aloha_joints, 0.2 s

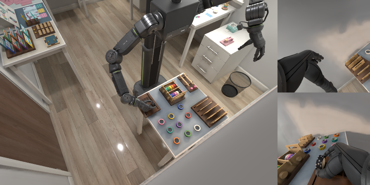R joints -19 55 -2 80 139 -51 -34, 392 -362 46, 1 87 -49, 100 -1 0, 23, tips 12 14 104, 13 63 105, 5 38 52, -9 36 47, -18 35 43. L joints 133 29 -115 97 93 -67 65, 561 91 437, 0 0 -100, -100 0 0, 81, tips 13 10 103, 18 -89 104, 3 -90 105, -11 -90 102, -24 -88 86. Torso joints 779. Base. Camera 760 -722 986, -45 29 -84, 53 85 1
[2.316, 0.513, -2.010, 1.685, 1.617, -1.174, 1.143, 1.00, 0.013, 0.010, 0.103, 0.018, -0.089, 0.104, 0.003, -0.090, 0.105, -0.011, -0.090, 0.102, -0.024, -0.088, 0.086, -0.326, 0.964, -0.038, 1.400, 2.429, -0.887, -0.599, 0.29, 0.012, 0.014, 0.104, 0.013, 0.063, 0.105, 0.005, 0.038, 0.052, -0.009, 0.036, 0.047, -0.018, 0.035, 0.043, 0.779, 0.000, 0.000, 0.000]

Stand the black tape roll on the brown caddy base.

[2.316, 0.512, -2.010, 1.684, 1.617, -1.174, 1.143, 1.00, 0.013, 0.010, 0.103, 0.018, -0.089, 0.104, 0.003, -0.090, 0.105, -0.011, -0.090, 0.102, -0.024, -0.088, 0.086, -0.375, 1.015, -0.038, 1.492, 2.361, -0.763, -0.576, 0.10, 0.013, 0.030, 0.101, 0.015, 0.047, 0.101, 0.005, 0.038, 0.052, -0.009, 0.036, 0.046, -0.018, 0.035, 0.043, 0.779, 0.000, 0.000, 0.000]
